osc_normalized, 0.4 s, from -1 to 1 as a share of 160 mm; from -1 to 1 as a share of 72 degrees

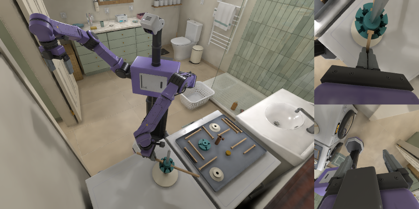R 431 -414 581, 0 0 -100, 0 -100 0, 94. L 582 114 159, 4 30 -95, 99 -12 0, 7. Base. Camera 996 195 1022, -70 -13 -70, -22 98 4

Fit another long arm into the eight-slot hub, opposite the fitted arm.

[0.000, 0.000, 0.000, 0.000, 0.000, 0.000, -1.00, -0.001, 0.000, -0.018, 0.000, 0.000, 0.000, 1.00, 0.000, 0.000, 0.000]
